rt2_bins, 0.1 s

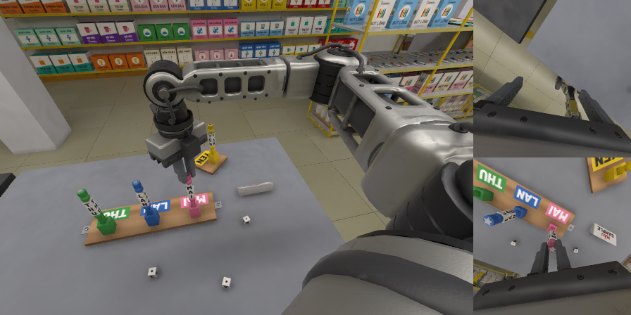R 430 -170 167, 0 0 -100, 23 -97 0, 15. L 385 371 201, 0 0 -100, 0 -100 0, 110. Base. Camera 106 -53 496, 59 -48 -65, -63 -78 0

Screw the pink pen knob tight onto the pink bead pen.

0 128 128 128 128 128 85 255 128 128 128 128 128 128 0 128 128 128
